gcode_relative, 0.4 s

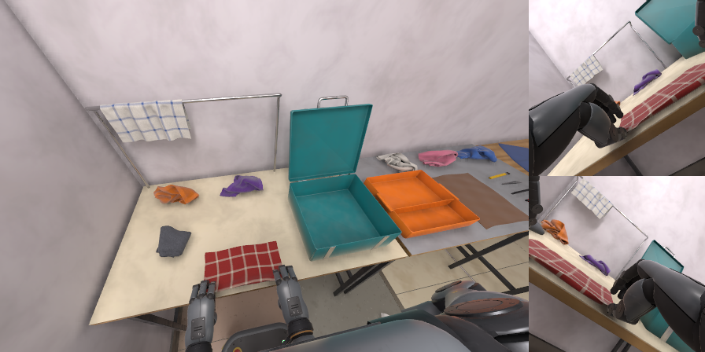R 290 -91 33, 67 1 -74, 74 1 67, 18, tips 16 30 123, 25 64 125, 6 64 125, -14 64 121. L 289 126 33, 67 2 -74, -74 -1 -67, 18, tips 17 -29 124, 25 -64 125, 6 -64 125, -14 -64 121. Base. Head -10 45. Camera 130 -14 682, 70 -12 -71, -17 -98 0

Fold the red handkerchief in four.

T1 G91 G1 X-9.1 Y-0.2 Z18.3 A-0.2 B5.6 C0.0 S20.3
T1 M100 (thumb) -0.1 -0.9 -0.1
T1 M100 (index) 0.2 2.0 -0.3
T1 M100 (middle) 0.0 2.0 0.0
T1 M100 (ring) -0.2 0.9 0.0
T2 G91 G1 X-9.1 Y-0.2 Z17.8 A0.2 B5.5 C0.1 S20.6
T2 M100 (thumb) -0.1 0.9 0.0
T2 M100 (index) 0.2 -0.9 0.0
T2 M100 (middle) 0.0 -0.9 0.0
T2 M100 (ring) -0.2 -0.9 0.0
